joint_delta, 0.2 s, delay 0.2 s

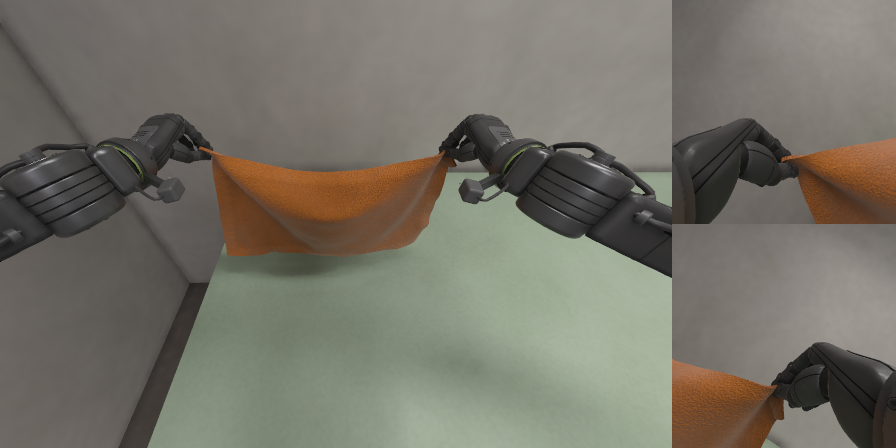R joints 67 67 -55 137 24 -63 76, 528 -186 1151, 66 21 -73, 74 0 67, 0, tips 14 39 104, 19 44 106, 4 41 105, -11 38 102, -23 40 92. L joints 69 75 -57 136 27 -55 76, 527 218 1152, 65 -21 -73, -74 0 -67, 0, tips 15 -33 105, 18 -42 106, 4 -42 106, -11 -38 102, -23 -40 92. Torso joints 712. Base. Head 0 46. Camera 134 0 1383, 70 0 -72, 0 -100 0

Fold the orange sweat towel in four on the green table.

R501501501506501495502500t504535476i495475487m500489494r500500500l500501500 L500505502505500500503500t504459474i497523487m501513492r500500500l500499500 B492503500 E500500
